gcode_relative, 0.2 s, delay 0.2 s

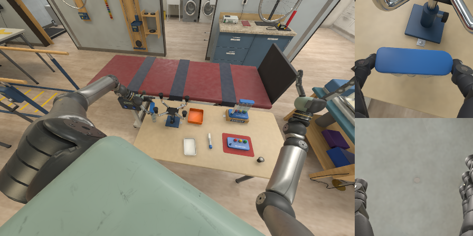R 775 -236 1308, 63 10 77, 26 91 -33, 126, tips 0 -75 145, 23 74 147, 0 74 147, -23 74 147. L 513 520 925, 39 -57 -72, -83 -56 0, 95, tips 0 58 146, 23 -85 142, 0 -54 148, -23 -87 141. Base. Head 32 53. Camera 119 42 1591, 50 31 -81, 53 -85 0

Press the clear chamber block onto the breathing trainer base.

T1 G91 G1 X-0.4 Y0.1 Z0.3
T2 G91 G1 X-18.3 Y-1.8 Z5.7 A0.2 B0.1 C0.6 S79.8
T2 M100 (ring) 0.0 4.1 2.1
